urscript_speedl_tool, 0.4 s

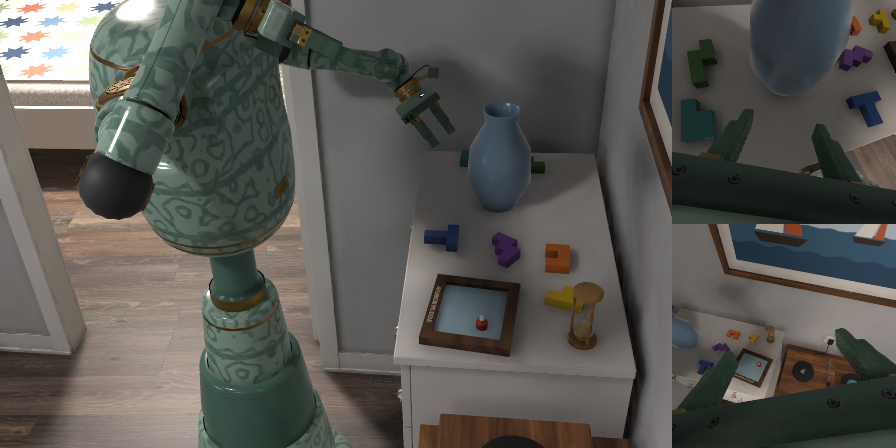R -27 454 1084, 84 54 4, 20 -24 -95, 110. L 187 973 1764, 56 72 -42, -59 -1 -81, 67. Base. Camera 1118, -4 57 82, 100 7 0

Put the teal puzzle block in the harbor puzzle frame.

speedl(in_tool([0.000, 0.000, 0.000, 0.00, 0.00, 0.00]), a=5) # right
rq_move(0) # right
speedl(in_tool([-0.035, -0.214, 0.078, 0.35, -0.12, -0.39]), a=5) # left
rq_move(101) # left
set_base([0.000, 0.000, 0.000])
